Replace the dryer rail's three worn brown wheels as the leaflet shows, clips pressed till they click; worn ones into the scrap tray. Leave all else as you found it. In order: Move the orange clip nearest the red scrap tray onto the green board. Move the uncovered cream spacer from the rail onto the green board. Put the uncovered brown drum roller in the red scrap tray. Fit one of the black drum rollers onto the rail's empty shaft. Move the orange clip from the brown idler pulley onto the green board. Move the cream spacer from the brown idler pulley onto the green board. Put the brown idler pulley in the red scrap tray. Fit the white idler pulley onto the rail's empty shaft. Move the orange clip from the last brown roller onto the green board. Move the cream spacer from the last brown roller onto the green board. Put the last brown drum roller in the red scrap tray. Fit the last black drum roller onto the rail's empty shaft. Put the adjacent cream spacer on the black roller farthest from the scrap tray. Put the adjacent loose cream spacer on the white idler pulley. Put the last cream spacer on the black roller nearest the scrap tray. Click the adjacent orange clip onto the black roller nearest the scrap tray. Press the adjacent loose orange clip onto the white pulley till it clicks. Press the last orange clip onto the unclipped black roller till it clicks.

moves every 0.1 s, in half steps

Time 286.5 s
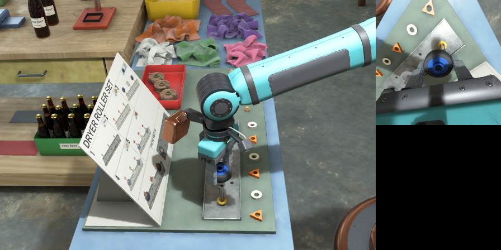C537 R503696452500600501443501418057

R503506476
hold
R502498499500502500500
hold
hold
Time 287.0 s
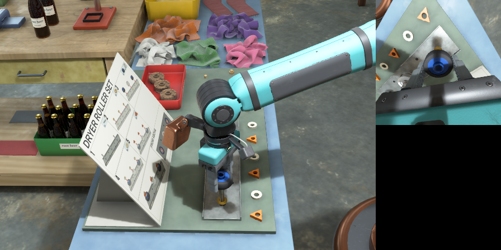C537 R504697448500600500442500418057

R503512500
R504526502
R502542503
R501550502
R501552502
